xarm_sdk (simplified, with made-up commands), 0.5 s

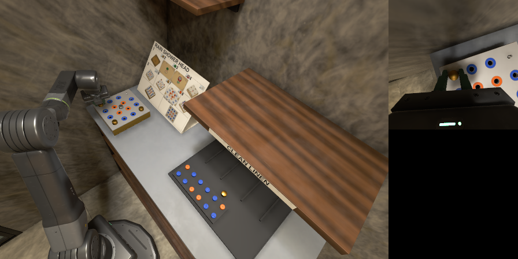R 496 483 66, 15 34 -93, 92 -39 0, 27. Base. Camera 216 -278 803, 52 32 -79, 63 -77 10
arm.set_servo_cartesian([496.1, 483.1, 66.1, 179.9, -21.8, 67.0])
arm.set_gripper_position(212)
base.move(0.0, 0.0, 0.0)

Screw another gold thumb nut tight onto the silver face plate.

arm.set_servo_cartesian([498.5, 481.9, 67.3, 179.9, -21.8, 67.0])
base.move(-0.1, 0.0, 0.0)
